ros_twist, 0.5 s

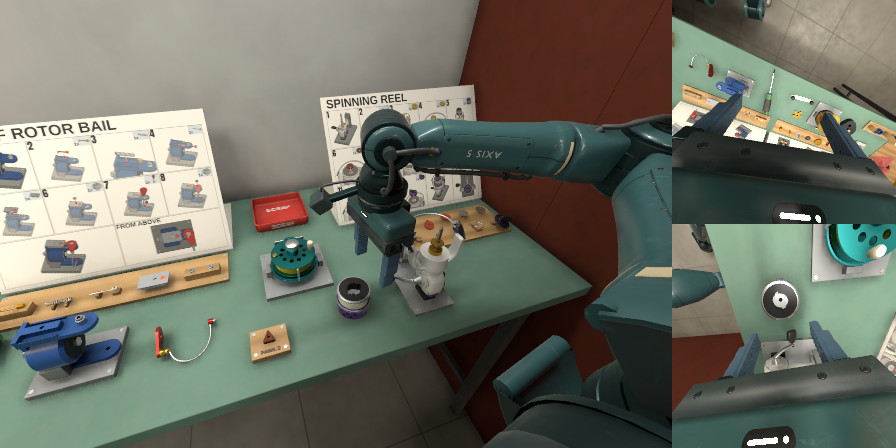R 367 -256 100, -1 0 -100, 100 -6 -1, 69. L 379 366 354, 0 0 -100, 0 100 0, 110. Base. Head -29 38. Camera 105 -42 443, 69 -38 -62, -48 -88 0

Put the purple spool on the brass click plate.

right_twist: {linear: {x: 0.002, y: 0.006, z: -0.031}, angular: {x: -0.01, y: -0.01, z: 0.36}}
right_gripper: {position: 0.069}
left_twist: {linear: {x: 0.000, y: 0.000, z: 0.000}, angular: {x: 0.00, y: 0.00, z: 0.00}}
left_gripper: {position: 0.110}
cmd_vel: {linear: {x: 0.000, y: 0.000}, angular: {z: 0.000}}
head: {pan: 0.00, tilt: 0.00}
